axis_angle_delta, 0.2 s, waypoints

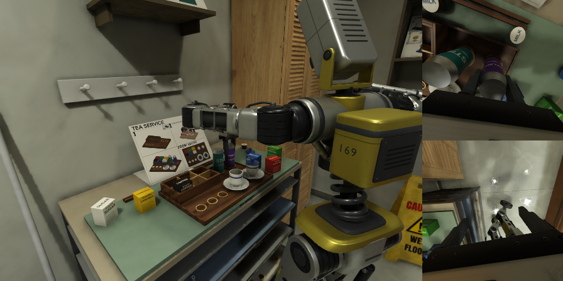R 289 -369 197, 0 0 -100, -81 -58 0, 110. L 500 150 116, 0 0 -100, 52 -86 0, 49. Base. Camera -416 545 501, 90 -30 -31, -32 -95 -4

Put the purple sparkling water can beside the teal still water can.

right position: 0.0 0.0 0.0
left position: 0.0 0.0 -0.1; rotation: -0.79 -0.48 -0.39 0.1; gripper: 6.4
base: 0.0 0.0 0.0
